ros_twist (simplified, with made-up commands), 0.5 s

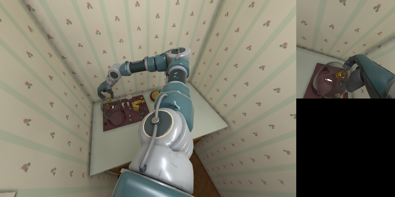R 471 -425 289, -1 1 -100, 97 26 -1, 41, tips 15 19 125, 24 75 125, 6 74 125, -10 40 66, -22 39 60. Base. Head -73 49. Camera 75 -81 790, 20 -63 -75, -95 -30 0

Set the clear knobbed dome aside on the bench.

twist: {linear: {x: 0.000, y: -0.001, z: -0.022}, angular: {x: 0.00, y: 0.00, z: 0.00}}
gripper: {position: 0.011}
thumb: {thumb_x: 0.001, thumb_y: 0.027, thumb_z: -0.005}
index: {index_x: -0.001, index_y: -0.016, index_z: -0.002}
middle: {middle_x: 0.000, middle_y: -0.016, middle_z: -0.003}
ring: {ring_x: 0.001, ring_y: 0.000, ring_z: -0.003}
little: {little_x: 0.001, little_y: 0.000, little_z: -0.003}
cmd_vel: {linear: {x: 0.000, y: 0.000}, angular: {z: 0.000}}
head: {pan: 0.00, tilt: 0.00}
